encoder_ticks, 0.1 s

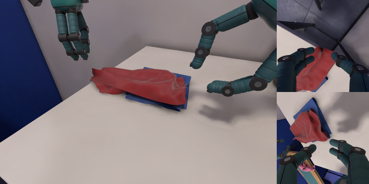R joints 118 48 -117 109 133 -22 161, 416 20 91, 1 56 -83, -35 -78 -53, 30, tips 0 -24 145, 12 24 147, -12 23 146. L joints 61 76 -48 106 91 -89 -109, 435 320 79, -1 -7 -100, 88 47 -4, 38, tips 0 28 145, 12 -27 146, -12 -27 146. Torso joints 481. Base. Head 26 35. Camera 187 38 192, 73 36 -58, 44 -90 0
3387,2592,713,3290,3561,1801,3875,30,0,-24,145,12,24,147,-12,23,146,2737,2914,1506,3251,3078,1033,803,38,0,28,145,12,-27,146,-12,-27,146,481,0,0,2048,2342,2451

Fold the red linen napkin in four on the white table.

3388,2600,719,3289,3564,1790,3871,30,0,-24,145,12,24,147,-12,24,147,2747,2909,1507,3232,3093,1015,827,39,0,28,145,12,-27,146,-12,-28,146,481,0,0,2048,2342,2451
